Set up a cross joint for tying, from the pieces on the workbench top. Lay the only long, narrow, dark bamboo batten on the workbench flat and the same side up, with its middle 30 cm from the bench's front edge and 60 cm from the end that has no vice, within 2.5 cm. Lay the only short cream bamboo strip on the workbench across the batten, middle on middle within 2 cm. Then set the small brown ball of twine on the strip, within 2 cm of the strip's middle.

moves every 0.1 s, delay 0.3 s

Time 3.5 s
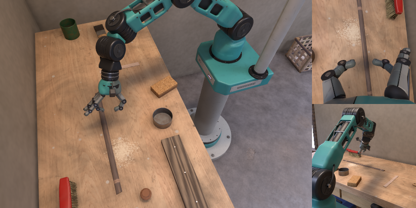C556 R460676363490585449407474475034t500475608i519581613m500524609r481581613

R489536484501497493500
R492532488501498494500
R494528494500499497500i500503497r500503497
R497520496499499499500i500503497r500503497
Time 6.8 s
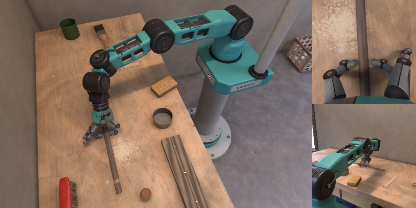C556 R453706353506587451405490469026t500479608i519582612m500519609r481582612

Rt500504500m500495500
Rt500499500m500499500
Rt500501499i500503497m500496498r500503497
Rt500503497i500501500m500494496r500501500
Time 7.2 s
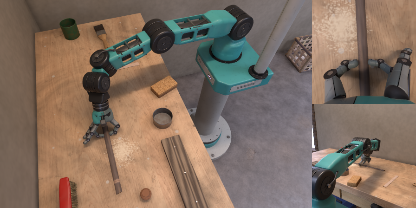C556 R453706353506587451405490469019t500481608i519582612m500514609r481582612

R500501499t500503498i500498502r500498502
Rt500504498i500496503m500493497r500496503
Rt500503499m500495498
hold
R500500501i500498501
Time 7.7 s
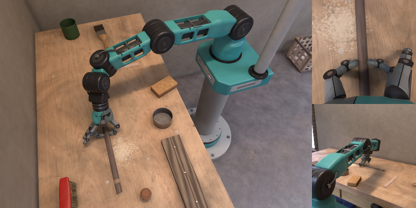C556 R453706353506587451405489469017t500481607i519581613m500513609r481581613

R500494502
R500488506500498500500i500498501
R500486519500495500500i500497502m500496498r500498501
R500489533500493501500
R500493545499490501500i500499501
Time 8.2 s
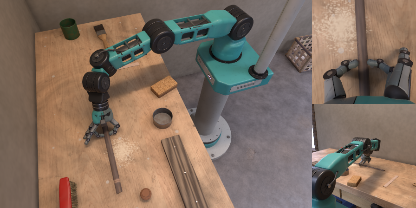C556 R453705353506587451405489469017t500481608i519577616m500513609r481579614

R500498551499488501500r500499501
R500500553500488501500
R501500550500489501500i500501499
R500501546500490501500i500502499r500500499
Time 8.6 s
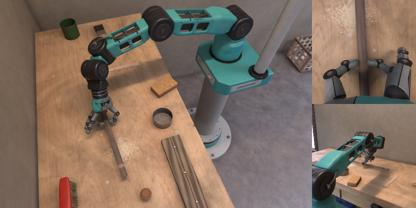C556 R452700366510587451409488459017t500481608i519575617m500513609r481577616

R500503539500491501500r500502499
R500507530500493501500
R500510522500495500500i500503498r500499500
R500511512500497500500r500502499
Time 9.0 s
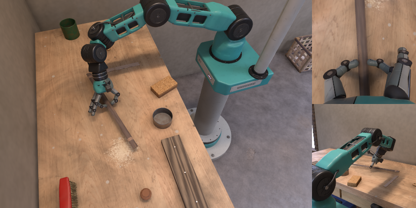C556 R452701387517586453418486445017t500481608i519576617m500513609r481576617

R499510505
R500506501
hold
hold
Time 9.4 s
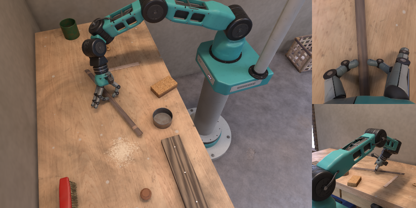C556 R452704398520586454423485439017t500481608i519579615m500513609r481576617

hold
Rt500501500m500497499r500501499
Rt500499500m500499500r500499500
Rm500501500
R500501499r500501499
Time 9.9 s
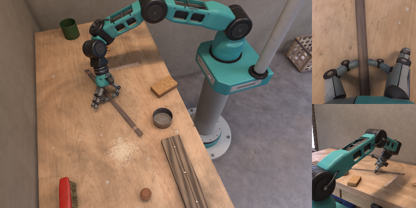C556 R452706398520586454423485439017t500482607i519580614m500514609r481578615

Rt500498500m500502500r500502499
Rt500498500m500502500
Rt500494501m500505500r500503498
Rt500494501
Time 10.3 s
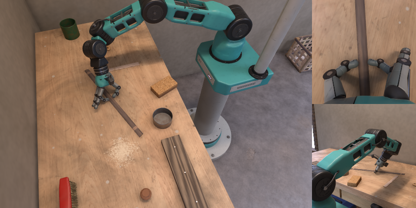C556 R452706398520586454423485439018t500481607i519580614m500514610r481575617

Rt500494501
Rt500494501
hold
Rt500496501
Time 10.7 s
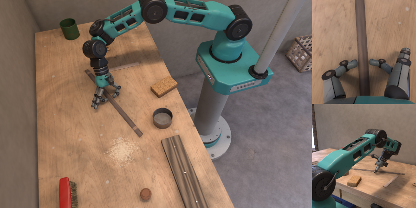C556 R452706398520586454423485439025t500478607i519580614m500518610r481578616

hold
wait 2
R500491501t500495501i500503498m500505499r500504497
R500480502500501500500t500494502i500504496r500505496
R500471506500506500500t500499501m500504500r500506495
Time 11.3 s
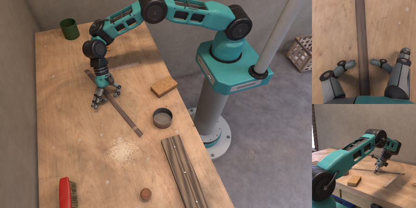C556 R452706398520586454423485438030t500475607i519580614m500519610r481578615

R501468511500511499500t500503500
R502475515500515499500i500505496
R502487517501518499500r500503497
R502494517501519499500r500503497
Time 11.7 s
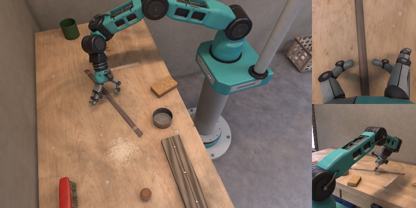C556 R452698399518587453420485441038t500471608i519581613m500523609r481581613

R502496517500518499500i500503497r500503497
R502497516500518499500
R502498516501518499500r500506495
R502498515501518499500i500503497
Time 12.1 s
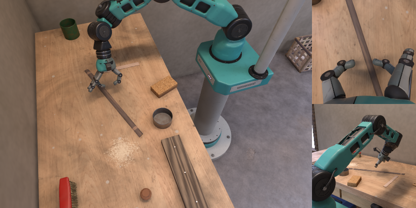C556 R453691406507587451408487463035t500474607i519585610m500524609r481582612

R502498515501519499500i500503497r500503497
R502498515501519499500r500502498
R502497515500518499500
R502497514500518499500r500503497
